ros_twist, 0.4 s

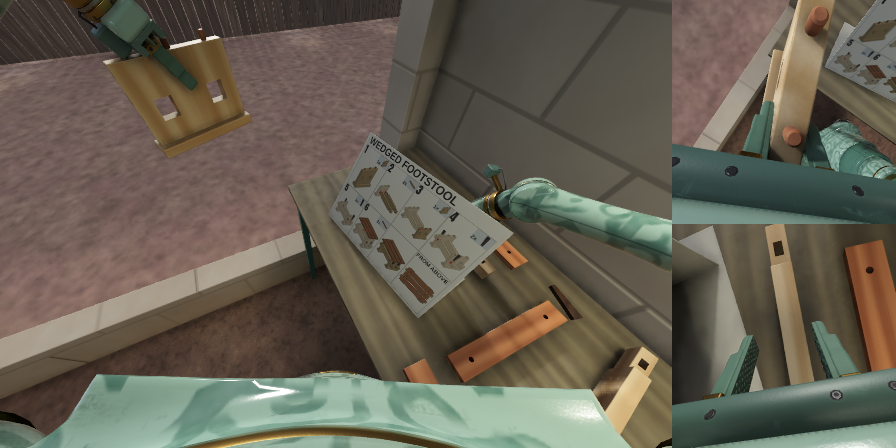R 553 -332 111, 52 27 -81, 46 -89 -1, 56. L 588 298 442, 33 -30 -89, -67 -75 0, 22. Base. Camera 119 2 615, 61 2 -80, 3 -100 0

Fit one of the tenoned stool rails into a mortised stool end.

right_twist: {linear: {x: 0.002, y: -0.016, z: -0.046}, angular: {x: 0.00, y: 0.00, z: -0.04}}
right_gripper: {position: 0.056}
left_twist: {linear: {x: 0.000, y: 0.000, z: 0.000}, angular: {x: 0.00, y: 0.00, z: 0.00}}
left_gripper: {position: 0.012}
cmd_vel: {linear: {x: 0.000, y: 0.000}, angular: {z: 0.000}}
